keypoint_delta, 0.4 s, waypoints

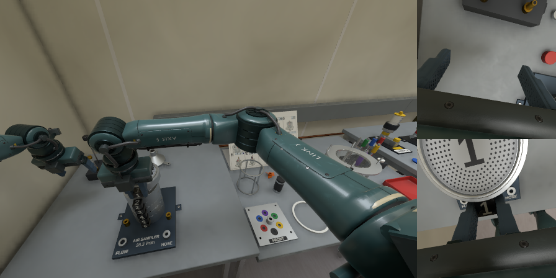R -200 376 281, -2 99 10, 98 0 18, 25. L -483 420 409, -5 94 33, 98 -1 17, 96. Base. Camera 571, 0 56 83, 100 0 0

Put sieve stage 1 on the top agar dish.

R489518492510499502490499498 L500500498501499504501500504 B500500500
